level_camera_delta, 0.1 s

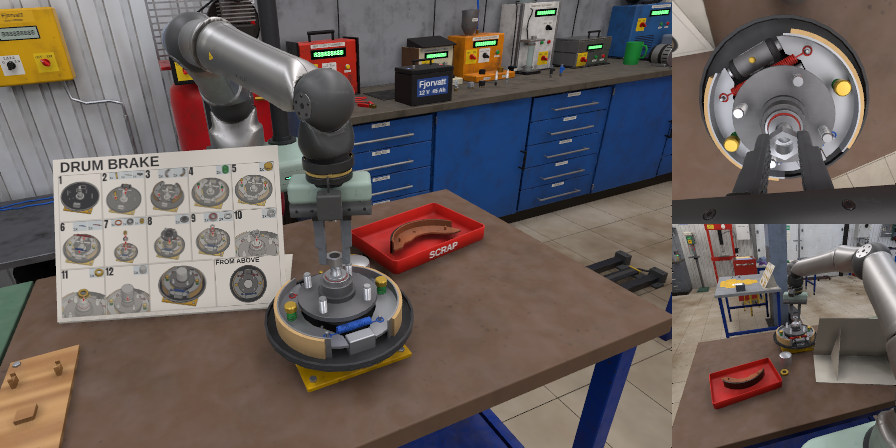R -21 325 553, 0 100 0, 100 0 -3, 23. Camera 487, -3 44 90, 100 6 0

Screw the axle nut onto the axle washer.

R500507500499500500477
